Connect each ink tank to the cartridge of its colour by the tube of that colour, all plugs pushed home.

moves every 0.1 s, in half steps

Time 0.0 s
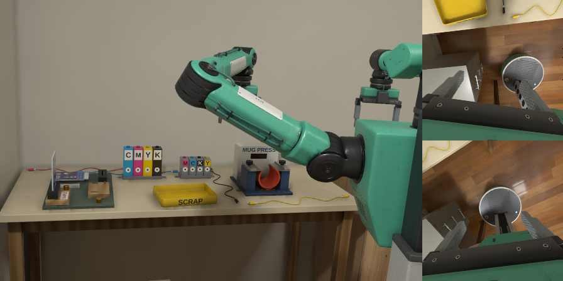C513 R640569618500600500600500494110e733518621 L528574627500600500600500496110e497533541

R502498496 L502498496
R502494496 L502492496
R502480496e499484502 L501480498e500482504
R503464499e499466502 L503464499e500464504
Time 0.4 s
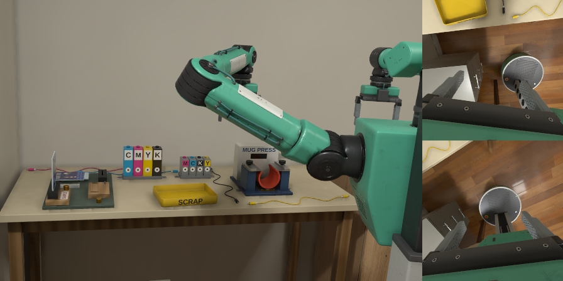C513 R640566618500600500600500494110e733517621 L528571628500600500600500496110e497532541

R503450499e500454500 L504450497e501452503
R504446497e498456499 L504444497e501452503
R502450496e497458501 L502448496e501456503
R502456496e499460502 L502454496e499458502
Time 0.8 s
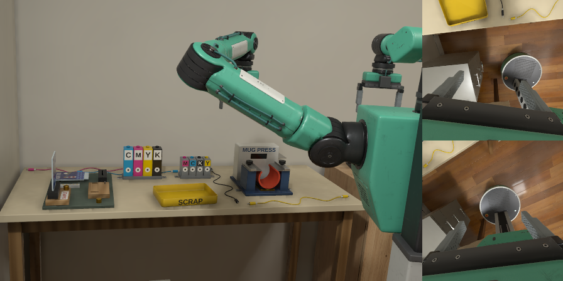C513 R640556618500600500600500494110e733507621 L528560627500600500600500496110e498522541

R501460498e499460502 L501458498e499458502
R503464499e498462504 L501464498e498460504
R504476497e500470504 L504476497e496472503
hold
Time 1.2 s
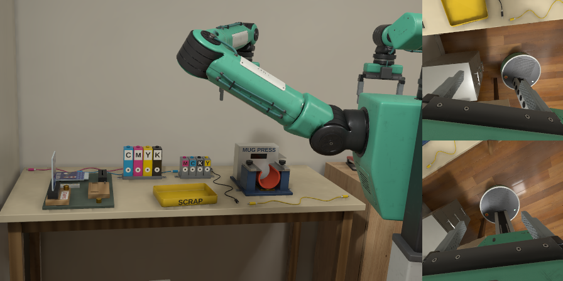C513 R640550618500600500600500494110e733499621 L528554627500600500600500496110e497514541

hold
hold
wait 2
L502498496
L499500497500498500500
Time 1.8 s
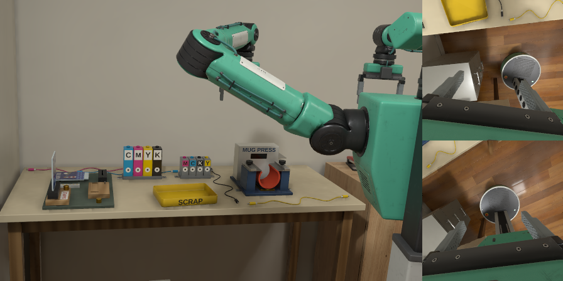C513 R640550618500600500600500494110e733499621 L528554628500600500600500496110e497514541

L495506497501492498500
L488512496501488498500e490518497
L485518494500482496500e486528497
L482524495500478496500e484534496
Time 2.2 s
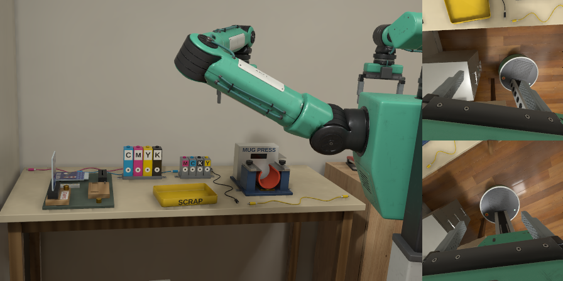C513 R640550618500600500600500494110e733499621 L526557627502600500600498504110e496517540

L481532497499474493500e482542500
L480538499499470493500e481548502
L481546502497466492500e479556505
L485552503497464494500e479560510
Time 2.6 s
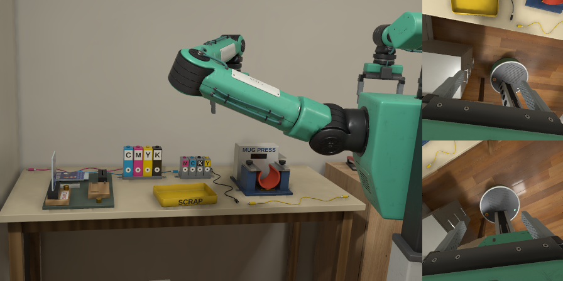C513 R640550618500600500600500494110e733499621 L521566628507600500596493525110e492527539

L490556506495464493500e479564514
L494562511495462493500e480570521
L502566517492462494500e481572528
L511568522491462495500e483572536
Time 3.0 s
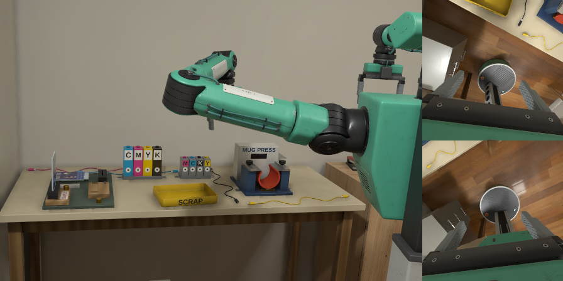C513 R640550618500600500600500494110e733499621 L520579630513599499585489551110e488541543

L520566526490462497500e487572547
L529564531489464499500e491564556
L538562535488466501500e494558564
L543556538489468503500
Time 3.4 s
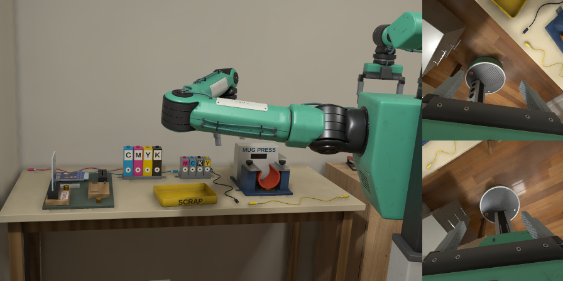C513 R640550618500600500600500494110e733499621 L524592636515599495571492570110e486554554

L549550541492468507500
Re497498501 L550544542494470512500e508532576
L550536542494470515500e512520581
Re499498502 L553528545497470519500e516506587
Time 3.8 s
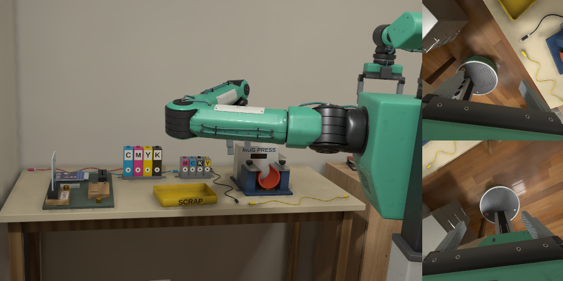C513 R640550618500600500600500494110e733498621 L534603646510599492551502586110e487561569

L554526544498472521500e518500586
Re497504501 L545516539500474522500e521490576
Re499504502 L538510535504476522500e522482570
L533502533506478523500e524476562
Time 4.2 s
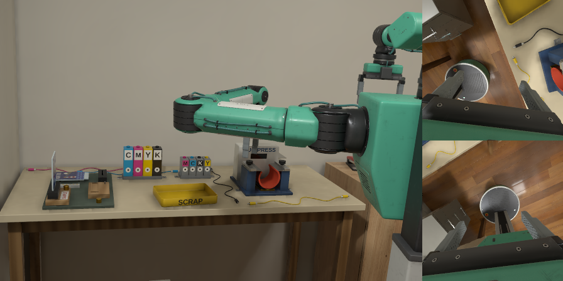C513 R640550618500600500600500494110e733498621 L544608655496600492533509594110e491559585

L527498530508478524500e524472558
L521494529509480522500e526466554
L516492526511482522500e523466543
L511488522512482520500e523470539
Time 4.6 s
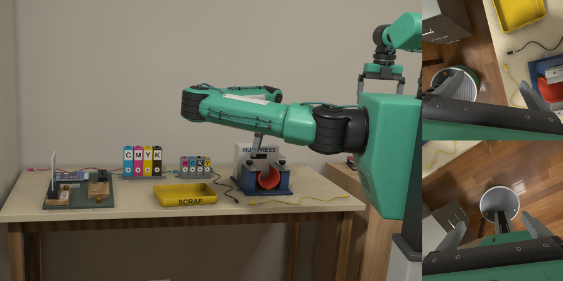C513 R640550618500600500600500494110e733499621 L548607662480598496517508598110e496553596

L509488518510484519500e519472532
L506488514510488516500e519470528
L505488512507490513500e516474522
L503490508507492508500e512480515
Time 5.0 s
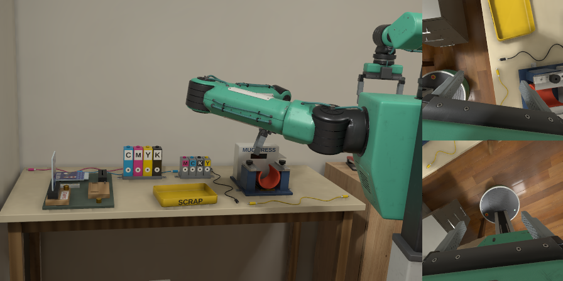C513 R640550618500600500600500494110e733499621 L549605666469595500507502600110e500547601

L502492505505494507500
hold
hold
hold
hold
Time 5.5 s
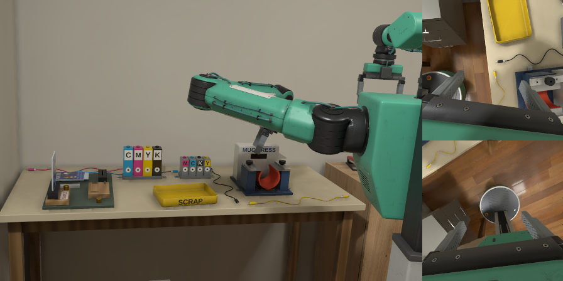C513 R640550618500600500600500494110e733498621 L549604667466594501504500600110e501545602

hold
L502496496
L503494495
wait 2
L504498497
hold
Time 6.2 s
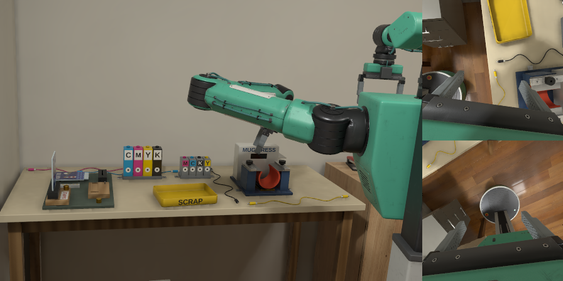C513 R640550618500600500600500494110e733498621 L549604666466594501504500600110e501545602

R503500499502502501500
R502502501503506499500 L501498498500498500500
R503508506504514500494 L503502499500496500494
R505526525509522500500 L503512499501492503500
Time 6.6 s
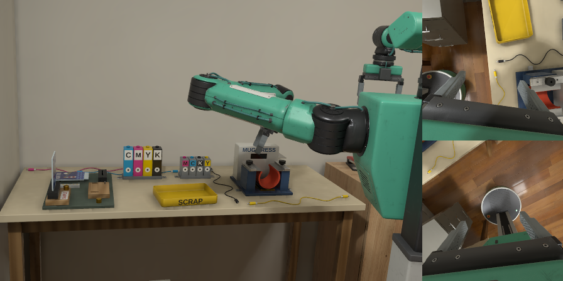C513 R640551619500600502599501487104e733498621 L549605666466594500502500600104e501545602

R507548547512528499492 L504522502501490503491
R508568563511530497500 L506528505501490503500
R508578572511528497492 L508532506499490502492
R508580576510524498500e492526520 L507536504499492502500
